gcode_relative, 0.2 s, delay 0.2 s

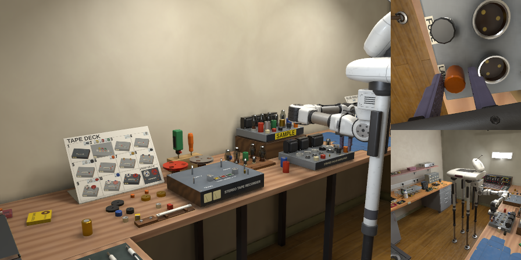R 548 -334 75, 0 0 -100, 100 2 0, 35. Base. Camera -560 1445 610, 81 -55 -21, -57 -82 -3

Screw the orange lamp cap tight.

G91 G1 X0.0 Y0.0 Z0.0 A0.0 B0.0 C20.9 S34.7
